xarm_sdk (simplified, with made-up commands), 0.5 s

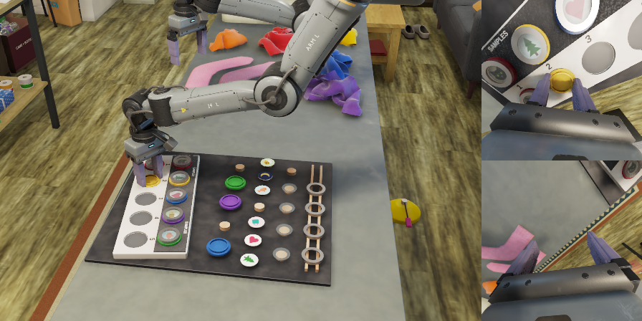R 490 -188 237, 0 0 -100, 57 82 0, 94. L 530 152 38, 0 0 -100, 60 80 0, 43. Base. Camera 120 1257 859, 13 -82 -56, -99 -15 -1
right.set_servo_cartesian([490.4, -188.1, 237.5, -180.0, 0.0, 145.0])
right.set_gripper_position(850)
left.set_servo_cartesian([529.5, 152.5, 38.0, -180.0, 0.0, 142.9])
left.set_gripper_position(391)
base.move(0.0, 0.0, 0.0)

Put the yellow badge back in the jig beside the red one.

right.set_servo_cartesian([490.3, -188.2, 237.5, -180.0, 0.0, 145.0])
left.set_servo_cartesian([527.9, 153.2, 46.0, -180.0, 0.0, 143.1])
left.set_gripper_position(526)
base.move(0.0, 0.1, 0.0)
